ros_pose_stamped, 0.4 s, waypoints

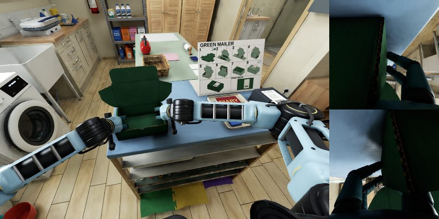R 544 -123 923, 71 12 -70, -6 99 11, 3, tips 19 -8 126, 19 11 126, -19 11 129, -19 -8 127. L 546 89 912, 72 -15 -68, 14 99 -7, 3, tips 19 10 127, 19 -9 126, -19 -9 128, -19 10 129. Base. Camera 133 -21 1353, 69 -18 -70, -25 -97 0
right_pose: {position: {x: 0.5442, y: -0.1230, z: 0.9233}, orientation: {x: -0.007, y: 0.921, z: 0.062, w: 0.384}}
right_gripper: {position: 0.0029}
right_thumb: {thumb_x: 0.0187, thumb_y: -0.0078, thumb_z: 0.1258}
right_index: {index_x: 0.0186, index_y: 0.0113, index_z: 0.1259}
right_middle: {middle_x: -0.0186, middle_y: 0.0106, middle_z: 0.1286}
right_ring: {ring_x: -0.0186, ring_y: -0.0079, ring_z: 0.1271}
left_pose: {position: {x: 0.5462, y: 0.0889, z: 0.9115}, orientation: {x: 0.052, y: 0.914, z: -0.061, w: 0.398}}
left_gripper: {position: 0.0034}
left_thumb: {thumb_x: 0.0186, thumb_y: 0.0105, thumb_z: 0.1273}
left_index: {index_x: 0.0186, index_y: -0.0091, index_z: 0.1262}
left_middle: {middle_x: -0.0186, middle_y: -0.0087, middle_z: 0.1279}
left_ring: {ring_x: -0.0186, ring_y: 0.0105, ring_z: 0.1292}
base: {forward: 0.0000, left: 0.0000, turn_left: 0.000}

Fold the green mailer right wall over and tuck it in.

right_pose: {position: {x: 0.5440, y: -0.1235, z: 0.9244}, orientation: {x: -0.037, y: 0.910, z: 0.130, w: 0.392}}
right_gripper: {position: 0.0000}
right_thumb: {thumb_x: 0.0188, thumb_y: 0.0043, thumb_z: 0.1198}
right_index: {index_x: 0.0186, index_y: -0.0064, index_z: 0.1169}
right_middle: {middle_x: -0.0186, middle_y: -0.0220, middle_z: 0.1059}
right_ring: {ring_x: -0.0186, ring_y: 0.0203, ring_z: 0.1091}
left_pose: {position: {x: 0.5462, y: 0.0873, z: 0.9117}, orientation: {x: 0.054, y: 0.913, z: -0.062, w: 0.400}}
left_gripper: {position: 0.0000}
left_thumb: {thumb_x: 0.0186, thumb_y: 0.0000, thumb_z: 0.1229}
left_index: {index_x: 0.0196, index_y: 0.0174, index_z: 0.1056}
left_middle: {middle_x: -0.0176, middle_y: 0.0212, middle_z: 0.1059}
left_ring: {ring_x: -0.0176, ring_y: -0.0226, ring_z: 0.1072}
